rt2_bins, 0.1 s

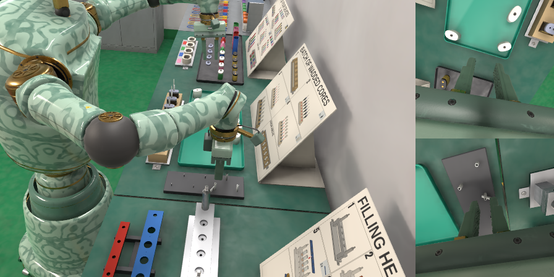R 524 -296 78, -1 0 -100, -15 -99 1, 18. L 543 233 170, 7 -12 -99, -99 8 -8, 30. Base. Camera 411 -941 678, 10 79 -60, 100 -8 5

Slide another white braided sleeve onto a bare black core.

0 128 128 127 128 128 128 213 128 128 128 128 128 128 185 128 128 128
